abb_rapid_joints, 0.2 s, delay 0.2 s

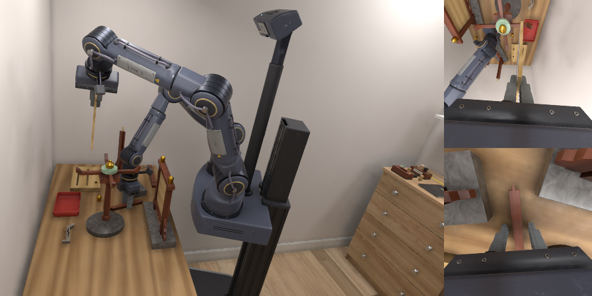R joints -26 69 -3 91 -29 32 10, 446 23 17, 0 0 -100, -66 75 1, 38. L joints 16 20 29 62 -4 87 -62, 525 211 502, 21 -46 -86, 93 36 3, 5. Torso joints 570. Base. Camera 169 1124 817, -6 -92 -39, -98 -2 20
T_ROB_R: MoveAbsJ [-26.5,68.6,-2.7,91.2,-29.2,32.5,10.3], vmax, fine, tool0;
T_ROB_R: g_MoveTo 37.7;
T_ROB_L: MoveAbsJ [16.0,20.3,28.6,61.8,-4.0,86.8,-62.1], vmax, fine, tool0;
T_ROB_L: g_MoveTo 5.2;
Set_torso [569.8];
Set_base [0.0,0.0,0.0];

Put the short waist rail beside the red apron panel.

T_ROB_R: g_MoveTo 0.0;
T_ROB_L: g_MoveTo 0.2;
Set_base [-0.1,0.0,0.0];
